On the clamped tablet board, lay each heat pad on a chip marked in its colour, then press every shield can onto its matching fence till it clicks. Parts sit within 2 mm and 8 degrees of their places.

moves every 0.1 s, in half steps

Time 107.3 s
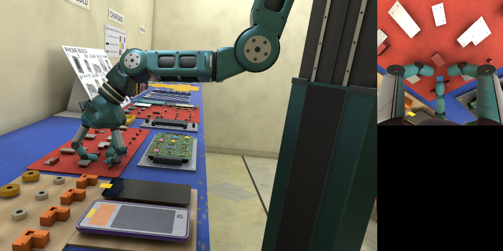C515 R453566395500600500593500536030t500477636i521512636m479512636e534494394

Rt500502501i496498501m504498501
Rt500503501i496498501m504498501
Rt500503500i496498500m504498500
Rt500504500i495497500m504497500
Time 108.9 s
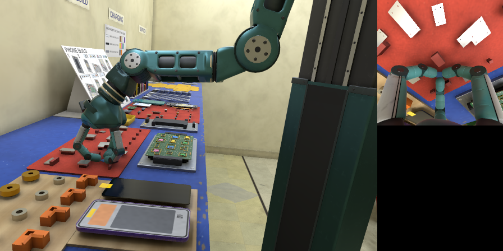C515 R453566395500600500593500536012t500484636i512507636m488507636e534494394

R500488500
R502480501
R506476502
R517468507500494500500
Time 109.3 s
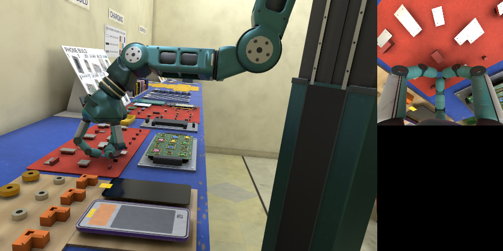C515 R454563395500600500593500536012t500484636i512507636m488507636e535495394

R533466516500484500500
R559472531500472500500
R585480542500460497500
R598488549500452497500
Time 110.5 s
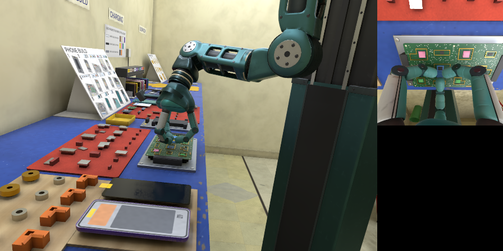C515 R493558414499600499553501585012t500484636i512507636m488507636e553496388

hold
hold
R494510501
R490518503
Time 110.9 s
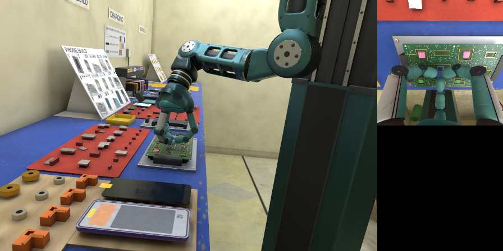C515 R492558414500600500553499585012t500484636i512507636m488507636e553496389

R492516501
R497510500
R500506500
Ri499499500m501499500
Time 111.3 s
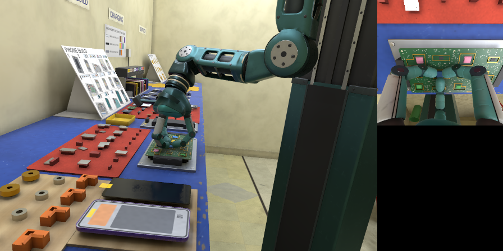C515 R491561415501600500553499585012t500484636i512507636m488507636e552496389

Rt500501500i500499500m500499500
Rt500499500i501500500m499500500
Rt500498500i501501500m499501500
Rt500497500i502501500m498501500
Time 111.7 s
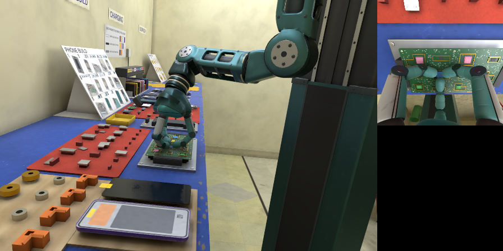C515 R491561415500600500553499585013t500484636i512507636m488507636e552496389

hold
hold
hold
R500494500t500501500
R498488499500500503500
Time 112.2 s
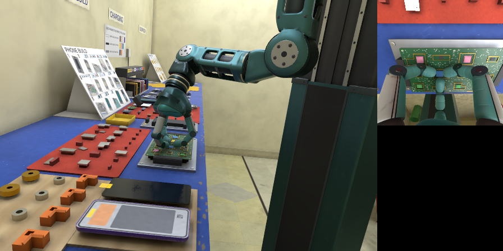C515 R491560415500600501553499585016t500482636i514508636m486508636e552496389

R486490500499500512500i502501500m499501500
R474496499501500520500
R481502499501500516500
R493506500
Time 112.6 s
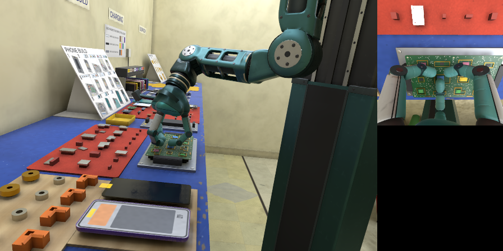C515 R487560414490599501553505585018t500482636i515509636m485509636e553496388

R497506500
R499506502
hold
R500504500
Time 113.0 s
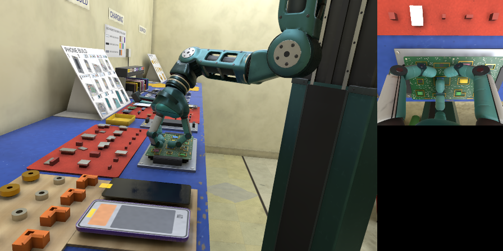C515 R487561415490599501553505585018t500482636i515509636m486508636e553496388

R503502500m499501501
hold
hold
Rm498501502
R500496500
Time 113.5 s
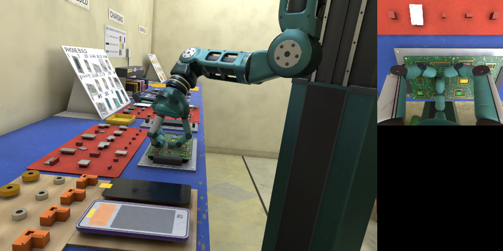C515 R487561415490599501553505585018t500482636i515509636m486508636e553496388

R503490500498500499500m497502502
R517490500498500489500m499501501
R527496500499500480500
R519500501500500486500m501499499
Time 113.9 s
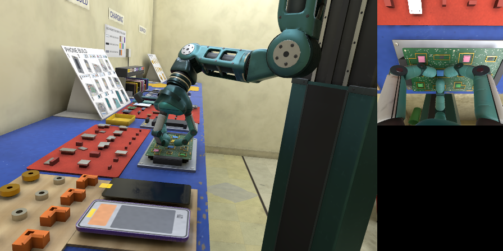C515 R491559414499600500553501585019t500482636i515509636m484509637e553496389

R507500500
hold
hold
R500494500
R497488498t500497500i503501500m498501500
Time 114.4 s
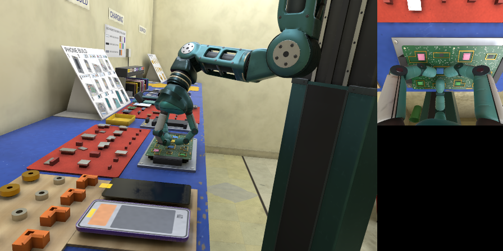C515 R492558414500600500553500585019t500482636i516509636m484509636e553496389

R482484487t500495500i504502500m496502500
R461486475i504502500
R435492460
R416496446
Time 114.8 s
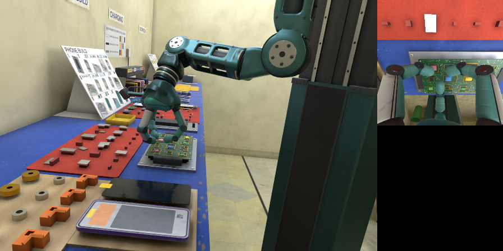C515 R481556408500600501553500585028t500478636i519511636m481511636e550496391

R406498439
R404498438
R406500439
R408502440
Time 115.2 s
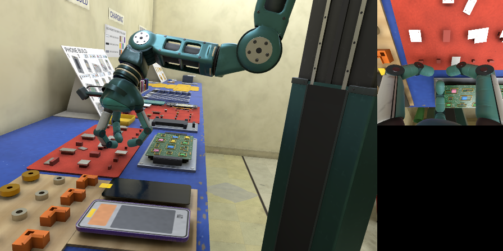C515 R461556394500600501553499585028t500478636i520511636m481511636e536495395

R413510444
R422520450
R445522464
R469518481
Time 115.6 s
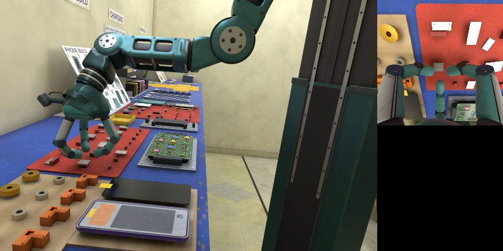C515 R446560385500600500553499585028t500478636i520511636m481511636e521491394

R487510494
hold
R502500501500500500500
hold
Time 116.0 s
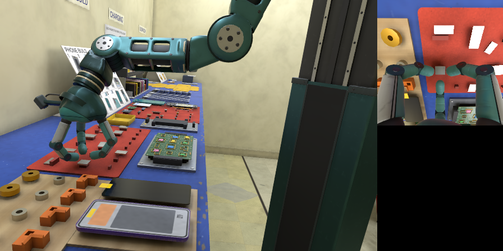C515 R445561384500600500553500585028t500478636i520511636m481511636e519491394

R500502500
R497510500
R496516502
R497512500
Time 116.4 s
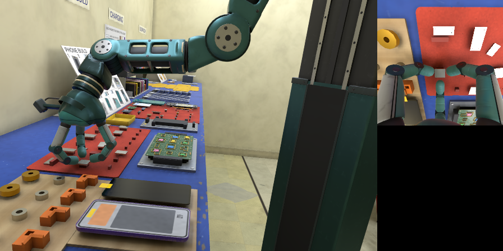C515 R445563385500600500553500585028t500478636i520511636m481511636e518490394

R497508500
R500504500
R500502500
Rt500503500i498499500m502499500
Rt500506500i496498500m504497500
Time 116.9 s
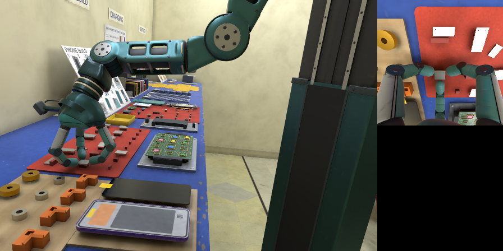C515 R445564385500600500553500585027t500478636i519511636m481511636e518490394

R500500500
Rt500504500i496498500m504497500
Rt500499500i499499499m501499499
Rt500501498i496498497m504498497
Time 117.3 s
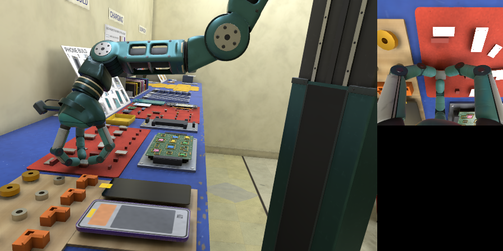C515 R445564385500600500553500585021t500482637i517510637m483510637e518490394

Rt500502497i495497496m505497496
hold
hold
R500494500t500502499
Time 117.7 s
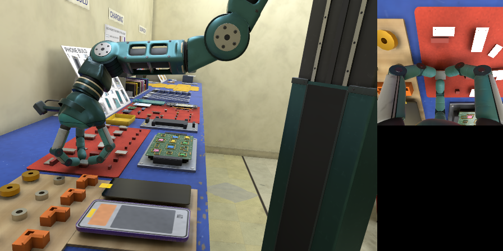C515 R445564385500600500553500585022t500482636i517510637m484510637e518490394

R502486501
R510478502
R524474507
R550472516
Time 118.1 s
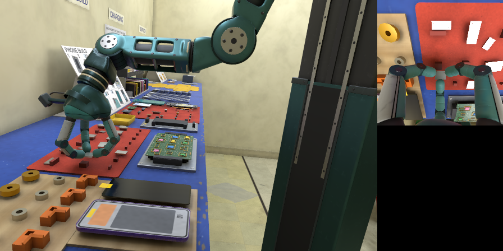C515 R448559386500600500553500585022t500481636i517510637m484510637e522491394

R573472524
R588484528
R594494529
R596500531
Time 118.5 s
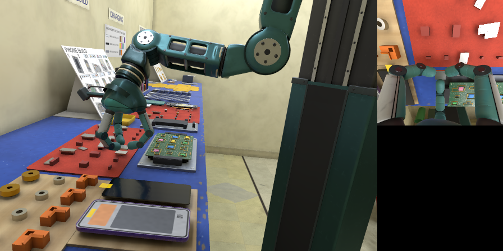C515 R468555392499600500553500585021t500481636i517510636m484509636e540495394

R593502531
R594502529
R594502529
R591506530
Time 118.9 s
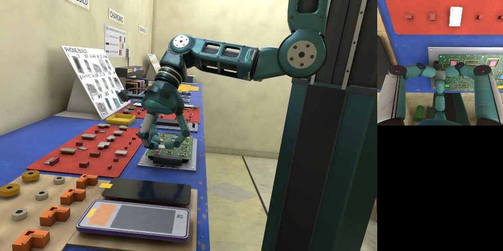C515 R489556399499600500553500585021t500481636i517510636m484509636e557495389

R584512527
R558512519
R534508511
R514504508
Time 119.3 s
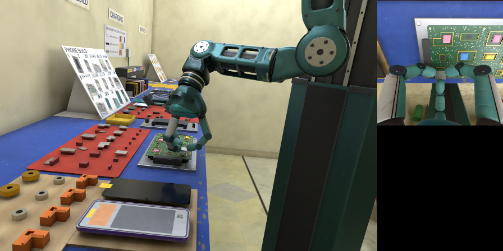C515 R500558402500600500553500585021t500481636i517510636m484509636e564494382

hold
R500502500
hold
R500502500t500504498i494496496m506496496
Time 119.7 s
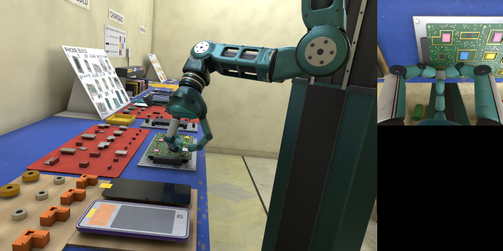C515 R500558402500600500553500585021t500481636i517510636m484509636e565494382

R498508499t500508495i489493492m511493492
R496514499t500512492i484490487m516490487
R497514500i484490487m516490487
R500510500i483490487m516490487
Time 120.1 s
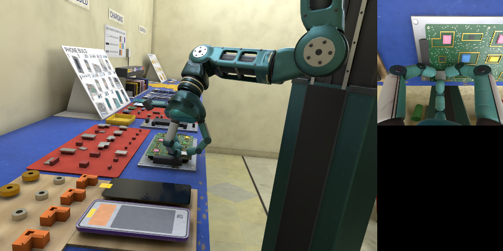C515 R500561402500600500553500585021t500481636i517510636m484509636e564494382

R500510500m516490487
R500512500i484489487m516490487
R500516500i484489487m516490487
R500522500
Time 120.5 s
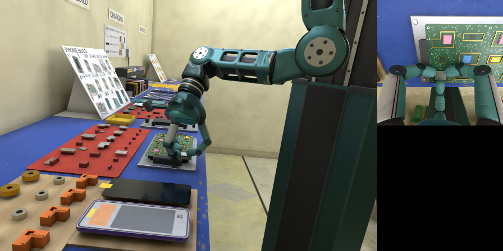C515 R500561402499600500553500585022t500481635i517510636m483510635e564494382

hold
hold
R500508500t500509495i487492492m513492492
R500498500t500503499i495497498m505497498
R500492500t500499500i501500500m499500500
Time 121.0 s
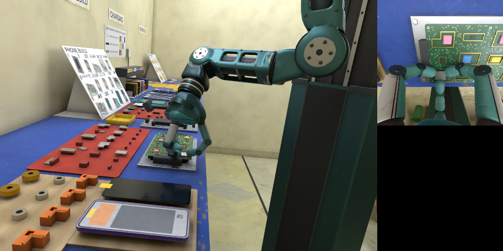C515 R500561402500600500553500585022t500481635i517510636m483510636e564494382

R497484500t500500499i500500499m500500499
R482476502500494500500t500499499i501500499m499500499
R462476505500484500500t500496500i503502500m497502500
R431482508500474500500t500496501i503502501m496502501
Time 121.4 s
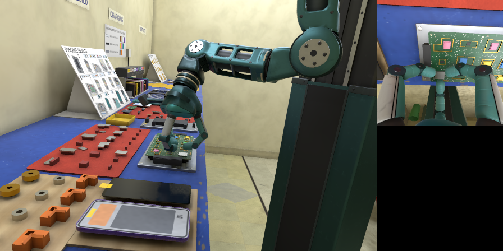C515 R496557403500600501548500588024t500480635i518510635m483510635e561495385

R404490511498464499500
R392496515498460499500t500498501
R394502516500460500500
R409514512500464500500
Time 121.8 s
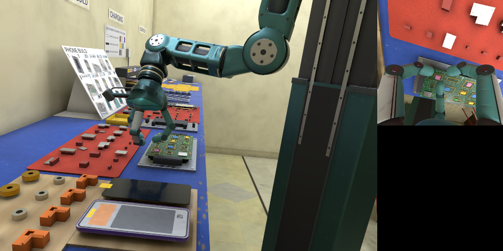C515 R473556406500600501521499598030t500476636i520511636m480512636e538495397

R424524508499470502500
R449524506499480502500
R475516504500490500500
R492508501
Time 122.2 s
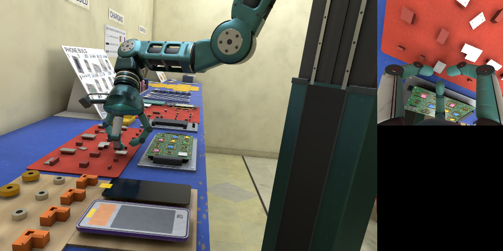C515 R462561407501600500505500600030t500476636i520512636m480512636e523491402

hold
R500500500
hold
R500502500
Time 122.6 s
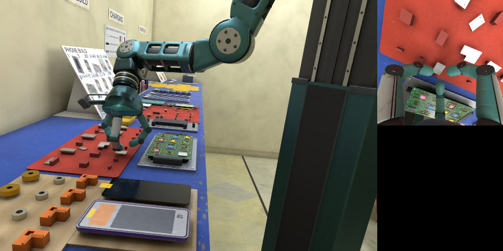C515 R461561407500600500505500600030t500476636i520512636m480512636e523491402

R498510499
R497518500
R497514500
R498508499
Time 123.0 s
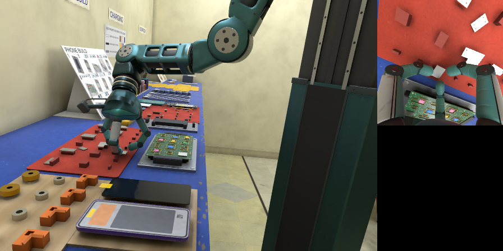C515 R461564407500600500505500600030t500476636i520512636m480512636e522491402

R500504500
R500504500
hold
hold
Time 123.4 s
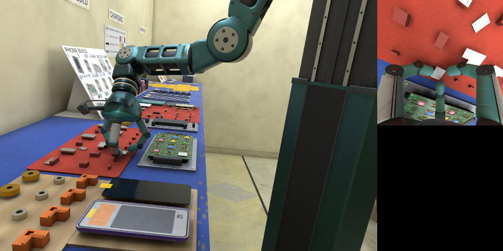C515 R461565407500600500505500600030t500476636i520512636m480512636e521491402

Rt500503500i498499500m502499500
Rt500506500i496498500m504498500
hold
Rt500504500i496498500m504498500
Rt500499500i499499500m501500500
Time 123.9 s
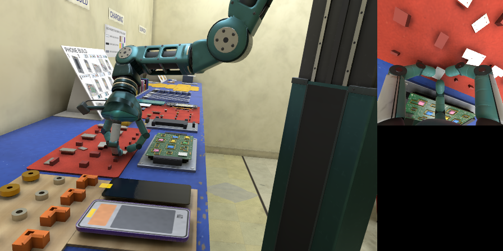C515 R461565407500600500505500600024t500481637i518510637m482510637e521491402

Rt500501498i496498497m503498497
Rt500502498i495497497m504498497
Rt500503498i495497497m505497497
hold
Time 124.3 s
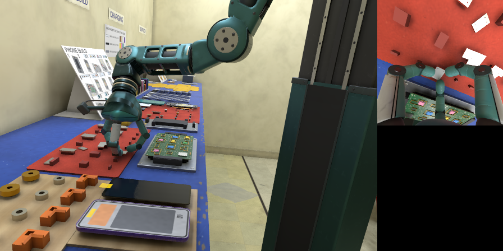C515 R461565407500600500505500600024t500480636i517510636m482510636e521491402

hold
R500494500
R500486500
R502480501
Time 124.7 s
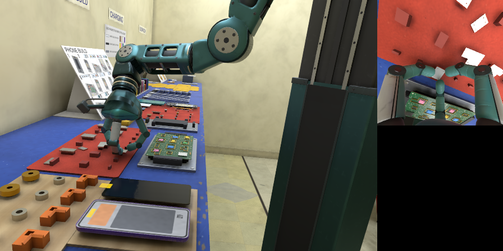C515 R461563407500600500505500600023t500480636i517510637m482510636e522491402

R505476503500502500500
R513476506500514500500
R522476513500530500500
R537480524500548500500
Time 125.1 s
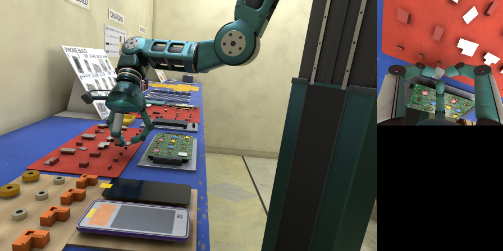C515 R463558409500600500516500599023t500480636i517510637m482510636e527493401

R548484529500564500500
R553490532500572500500
R553496532500572500500
R553500532500572500500
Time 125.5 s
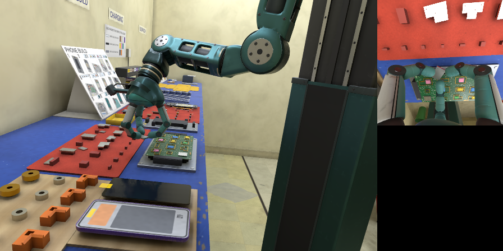C515 R473556415500600500558500582024t500480636i517510636m482510636e542495396

R553502532503572500500
R550502533503570500500
R551502531500570500500
R551508531500568500500
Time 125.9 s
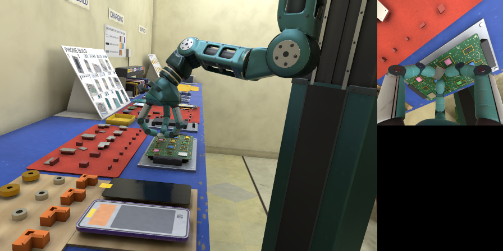C515 R486556423500600499594500534024t500480636i517510636m482510636e554495388

R547512531503564500500
R534510521503546500500
R519506511501526498500
R507504505501512498500
